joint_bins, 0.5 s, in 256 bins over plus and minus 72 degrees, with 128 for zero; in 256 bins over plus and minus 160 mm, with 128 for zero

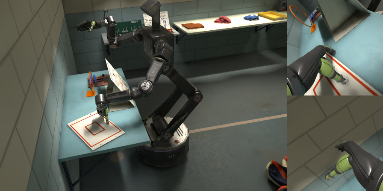R joints 66 34 -27 126 22 -91 112, 539 -157 1254, 74 62 -26, 67 -73 17, 96, tips 15 -12 123, 21 106 124, 4 106 125, -13 107 122, -28 104 102. L joints 46 37 -43 59 85 -84 -88, 509 288 726, 1 9 -100, 7 99 9, 96, tips 19 13 123, 24 -106 124, 4 -106 125, -10 -40 67, -21 -39 59. Torso joints 380. Base. Camera 586 1723 1724, -21 -84 -51, -96 28 -6

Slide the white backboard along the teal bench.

128 128 128 128 128 128 128 255 128 128 128 128 128 128 128 128 128 128 128 128 128 128 128 126 130 129 131 129 128 129 255 124 127 128 128 128 128 129 128 129 128 128 128 128 128 128 128 128 128 128
